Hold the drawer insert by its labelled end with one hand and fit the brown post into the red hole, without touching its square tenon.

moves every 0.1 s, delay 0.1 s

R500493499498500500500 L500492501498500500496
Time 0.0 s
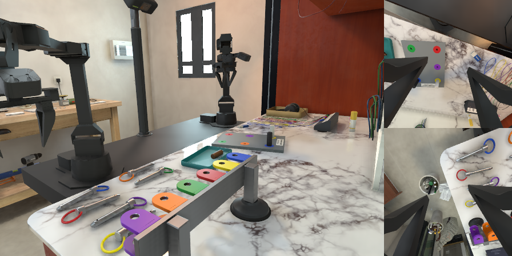C514 R418537356499600503561498579066 L537522533500600502561498579066

R504494503498503498500 L501493500497497501500
R511494508498508494494 L503493497495492501492
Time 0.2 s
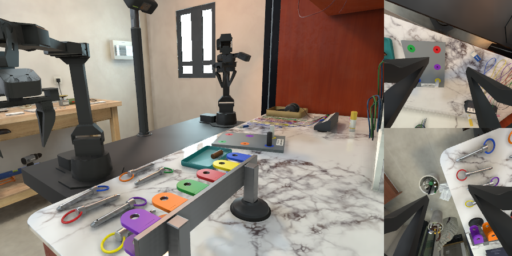C514 R418537356500600503561498579066 L537522533500600502561498579062

R526496520499514490500 L508496491493484501500
R542496536500519487500 L516499484491477502492
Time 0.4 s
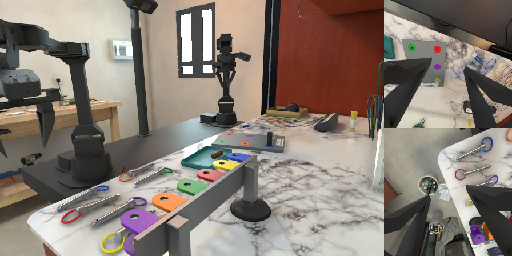C514 R420537358504600504567495574060 L537523532500600500556500583054

R556499547502521486500 L525502477489472502500
R563503551504521486495 L531506471488469502492
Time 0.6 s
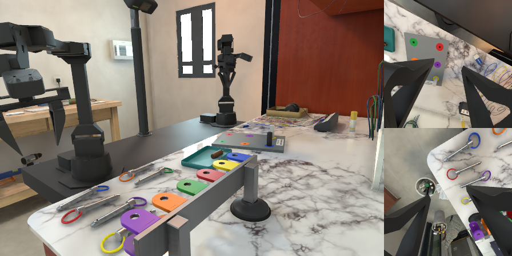C514 R427538364511599504575489565060 L539524529499600496543504590046

R565506552506521487500 L534510466488468502500
R564506553508521488500 L536515463489468502492
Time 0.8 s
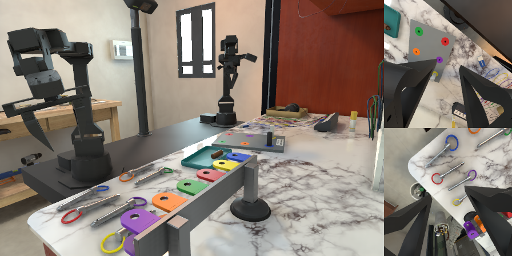C514 R434539371516598506580483557055 L543524526500600491531509595038

R565506554510521489500 L537518460489468503500
R565506555512520490495 L539519458489467502492
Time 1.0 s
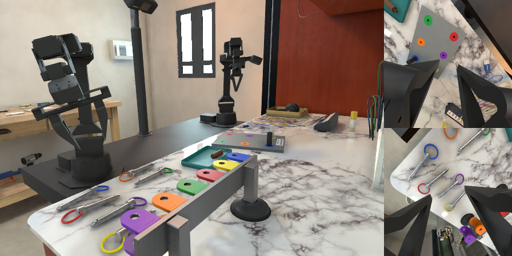C514 R446541381524596510587474542055 L550528518501599484510515598030

R566506555513520492500 L540519456489467502500
R566506555514519493500 L540518455488468502492
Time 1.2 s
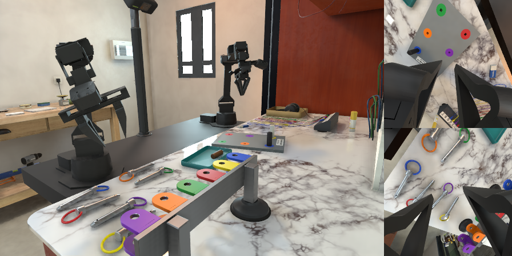C514 R453543388528595514589469533050 L554532514503598482496518598022

R565506556515519495500 L541517453487468502500
R564507555516519496495 L543519452487468502494
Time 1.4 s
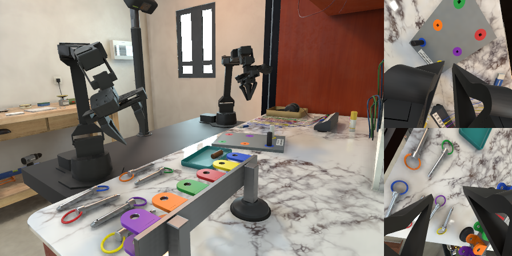C514 R466545398533592519592464516050 L562537506506597477474524594014

R563507554517519497500 L545521451487468501500
R562508553518520499500 L546522450488469501494
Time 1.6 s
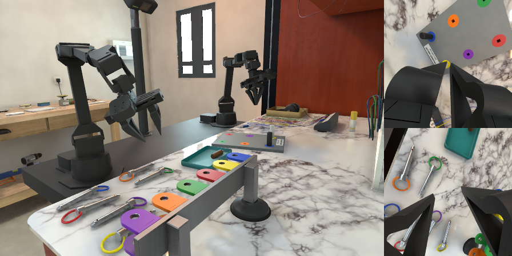C514 R473546405535591523593463505045 L566541501508596474462527588006

R561510552519520501500 L546524451488471501500
R561512553520520502496 L544527454488473501500
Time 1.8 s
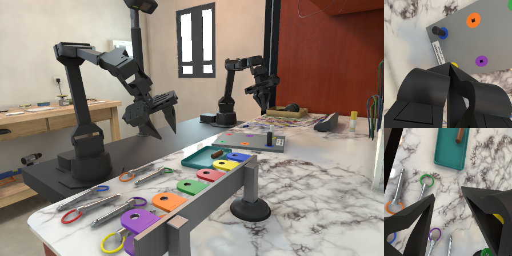C514 R482548413538588528593463490045 L573547494513595471447531579000

R561514553520519503500 L539529460490479500500
R561515553520519505497 L532529466492486499500
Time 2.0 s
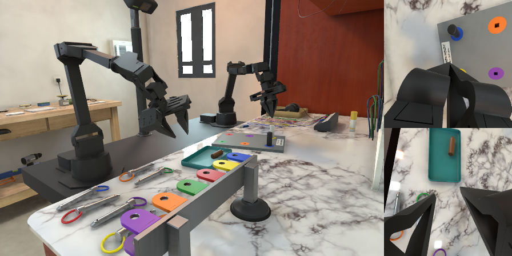C514 R493551424539585535591470472041 L581555486517593469434534567000

R561516552520519506500 L523526473
R562515551519520507500 L516520479
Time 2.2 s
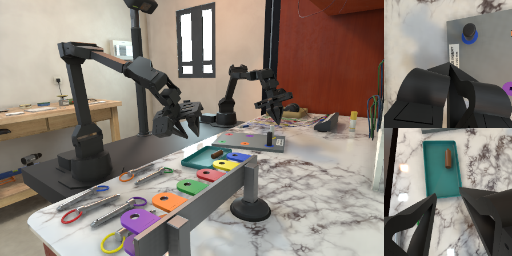C514 R501555433538583540589479460038 L585561482519593468431535563000

R558516547517518507500 L510511485
R553516542515516506500
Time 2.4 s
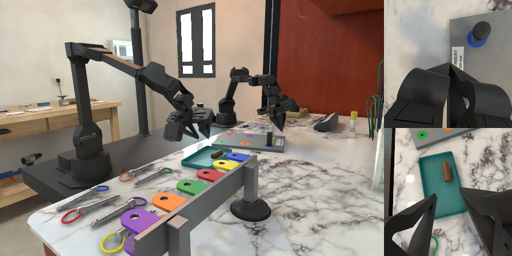C514 R509559441538581544585489448038 L586566480519593468431536563000

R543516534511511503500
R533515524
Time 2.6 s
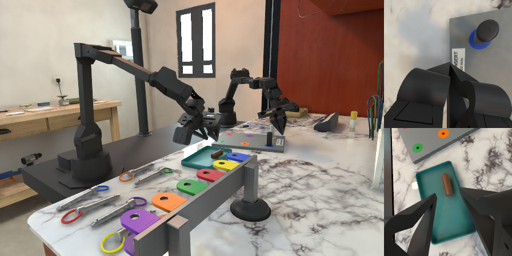C514 R515563447537580547581496442038 L586568479519593468431536563000

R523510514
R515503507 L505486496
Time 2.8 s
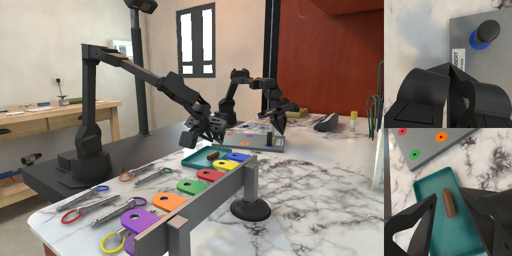C514 R519567450538579548580498440038 L586568479519593468431536563000

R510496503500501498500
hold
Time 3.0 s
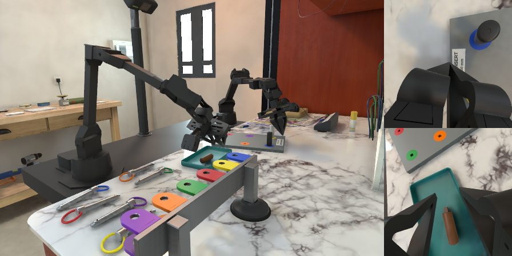C514 R519568451538579548580499440038 L586568479519593468431536563000

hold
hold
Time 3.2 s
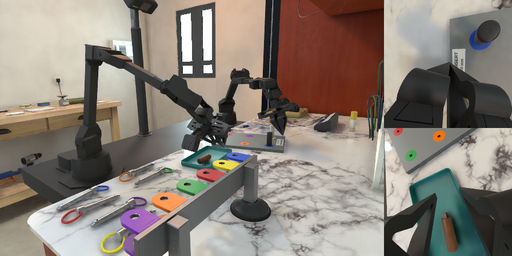C514 R520568451538579548579499439038 L587568479519593468431536563000

R498493498 L502489499
R490494495500499498500 L499492501
R481498490500498499500 L497497504
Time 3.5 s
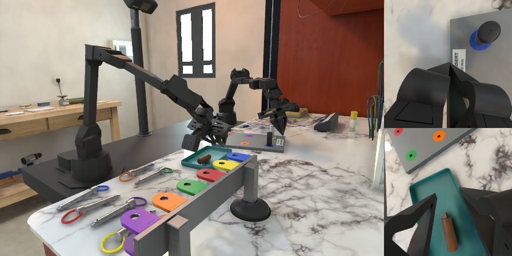C514 R519568451538579548580499440038 L587568479519593468431536562000

R475500485499498500500 L495495504496500499500
R474504482499498500500 L494490502495501499500
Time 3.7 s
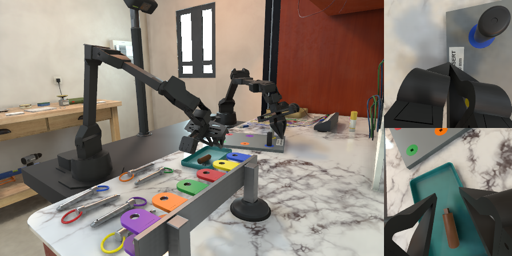C514 R515570449535580549581500441038 L586573481519593470430535562000

R476508483499498500500 L494487500
R482511486 L495488499
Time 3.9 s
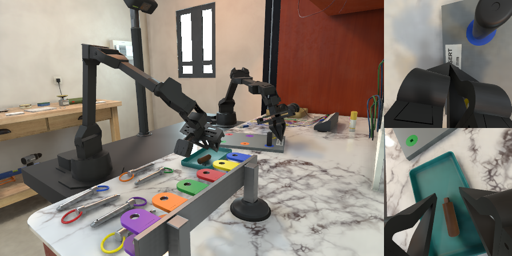C514 R511572446533581549582501443038 L586575481519593469430535563000

R488511490 L496489499497501500500
R494509493 L496491499
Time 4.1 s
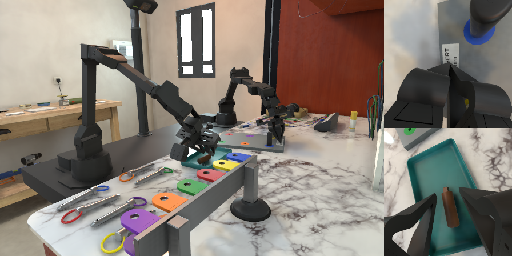C514 R508575444533581549582501443038 L586576482519593469431536563000

R498508496 L496495500499500500500
R500505497 L496496500
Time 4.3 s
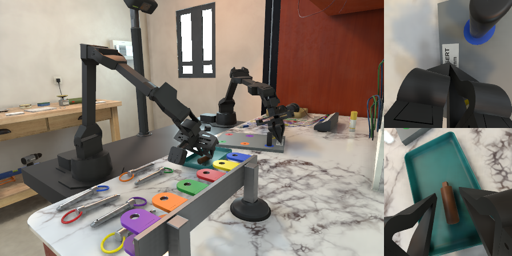C514 R508576444533581549582500443038 L586576482519593468431536563000

R501501497500501499462 L496496500500500500500
hold
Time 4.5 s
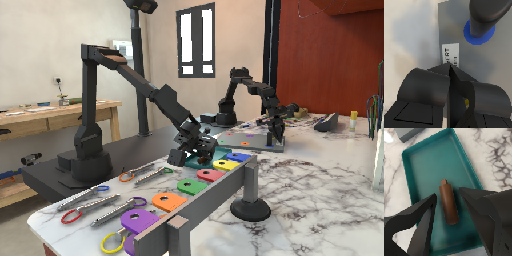C514 R508578444533581549582500443036 L586576482520593468431536562000

R502497497
hold
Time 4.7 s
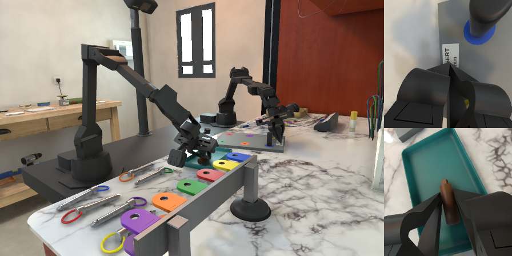C514 R508578444533581549582500443019 L586576482520593468431536562000

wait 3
R503486501498499500500 L496498501
R504475507495496502500 L496501501
R507465518488488505500 L496503502501500501500
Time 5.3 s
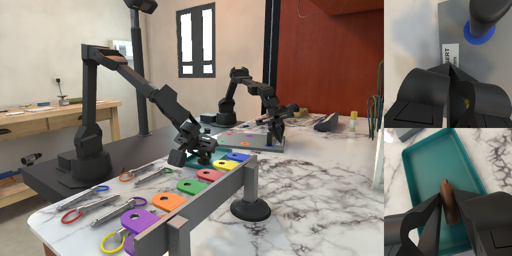C514 R508578444533581549582501443019 L586576482520593468431536562000

R512456530481480506500 L495505502502500501500
R516455539476474506500 L495507503
